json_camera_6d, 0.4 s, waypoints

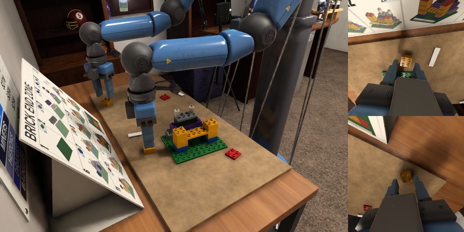R -267 -86 873, 4 84 53, -92 -18 35, 43. L -73 60 629, 4 84 53, -22 -51 83, 43. Base. Camera 446, -4 -84 -54
{"right": {"position": [-0.267, -0.086, 0.873], "rotation": [-0.394, 0.505, -0.768, -0.918, -0.179, 0.353], "gripper": 0.043}, "left": {"position": [-0.073, 0.060, 0.629], "rotation": [-0.976, 0.148, -0.161, -0.215, -0.515, 0.830], "gripper": 0.043}, "base": [0.000, 0.000, 0.000]}

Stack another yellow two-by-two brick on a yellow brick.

{"right": {"position": [-0.267, -0.086, 0.873], "rotation": [-0.394, 0.505, -0.768, -0.918, -0.179, 0.353], "gripper": 0.043}, "left": {"position": [-0.071, 0.085, 0.645], "rotation": [-0.976, 0.149, -0.161, -0.215, -0.515, 0.830], "gripper": 0.043}, "base": [0.000, 0.000, 0.000]}
